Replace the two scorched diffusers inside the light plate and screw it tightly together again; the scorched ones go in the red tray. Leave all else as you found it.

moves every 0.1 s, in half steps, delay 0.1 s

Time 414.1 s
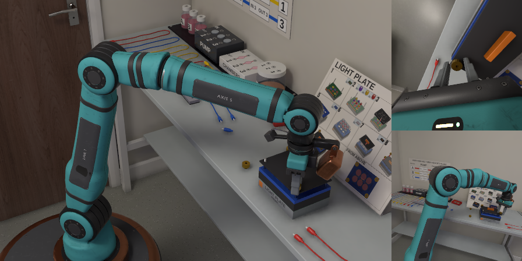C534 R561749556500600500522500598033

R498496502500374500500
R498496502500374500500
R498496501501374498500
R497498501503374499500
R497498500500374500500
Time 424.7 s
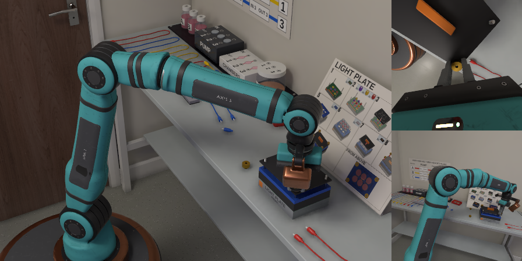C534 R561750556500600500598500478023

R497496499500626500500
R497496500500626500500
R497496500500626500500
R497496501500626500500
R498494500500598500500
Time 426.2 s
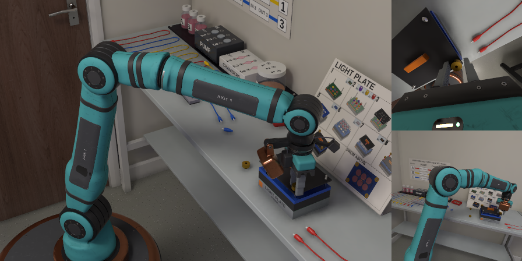C534 R562749556500600500526500404033

R497498501500374500500
R499496502500374500500
R499496501499374499500
R497496502499374498500
R496498502499374498500
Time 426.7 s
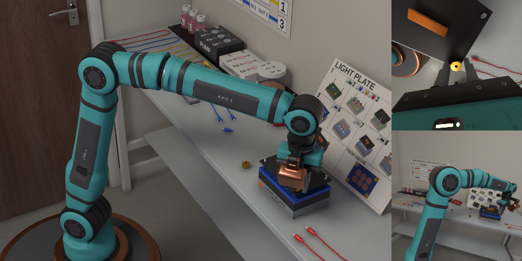C534 R562749556500600500593500462033

R496498501500374500500
R498498500500374500500
R498496502500374500500
R497496501501374498500
R497496500501374498500
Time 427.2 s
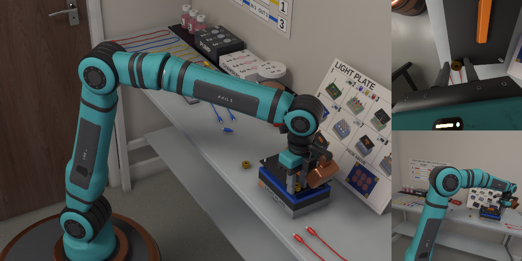C534 R562749556500600500574500567033

R497496500500374500500
R498498501500374500500
R496498501500374500500
R496498500500374500500
R498496502500374498500
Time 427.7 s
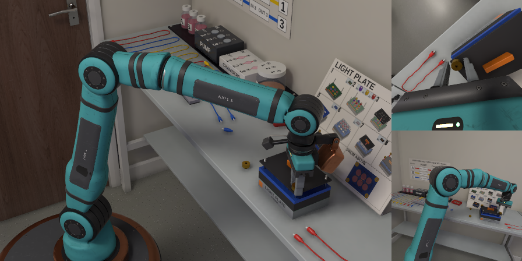C534 R561749556499600500482500598033

R498496501501374498500
R497496501500374500500
R497496500500374500500
R498498501500374500500
R498498501500376500500
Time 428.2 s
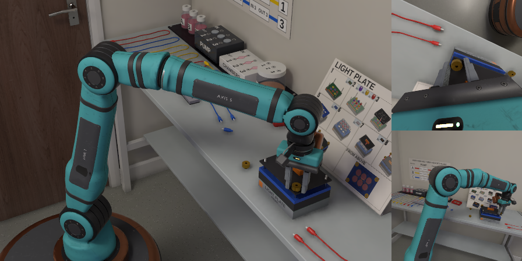C534 R561749556500600500407500536033

R498496501500410500500
R498496500500454502500
hold
hold
hold
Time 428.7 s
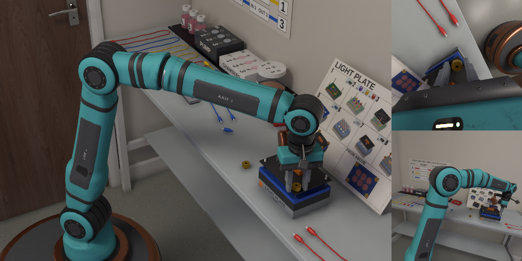C534 R562749556499600500401499486033

hold
hold
R498498502500514498467
R498498502500532498500
R498496502500568498500
R498496502500600498500
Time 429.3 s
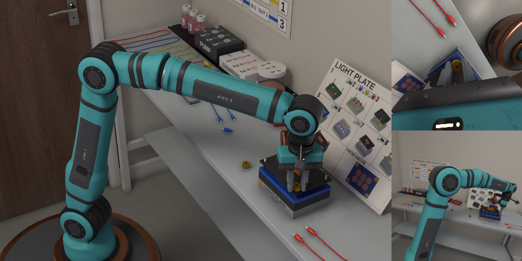C534 R561749556500600500400500499024

R498496502500620498500
R499496502500626498500
R498496501499626498500
R498496501499626498500
R499496502498626499500
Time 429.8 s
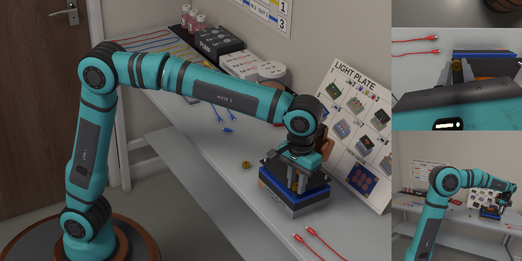C534 R561750556500600500434500575024

R499496502498626499500
R497496501498626499500
R498496502498626500500
R498496502498626500500
R498496501498626501500
